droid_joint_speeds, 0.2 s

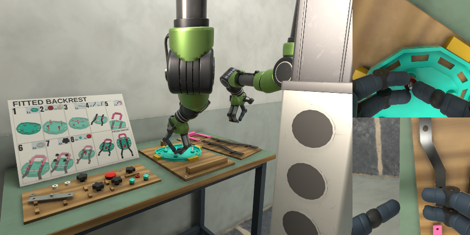R joints 12 -3 95 -41 -78 -107, 448 -381 116, 1 -5 -100, -14 99 -5, 24, tips 0 -21 129, 12 20 131, -12 20 131. L joints -43 1 77 -47 -66 -97, 438 9 37, 10 4 -99, 90 42 11, 1, tips 0 10 129, 12 -10 130, -12 -7 130. Torso joints 813. Base. Camera -286 511 355, 80 -56 -19, -57 -82 0

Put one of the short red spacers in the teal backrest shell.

[0.00, 0.00, 0.00, 0.00, 0.00, 0.00, 0.81, 0.000, 0.000, 0.000, 0.000, 0.000, 0.000, 0.000, 0.000, 0.000, 0.00, 0.00, -0.05, -0.02, 0.03, 0.04, 1.00, 0.000, 0.000, 0.000, 0.000, 0.000, 0.000, 0.000, 0.000, 0.000, 0.000, 0.000, 0.000, 0.00]
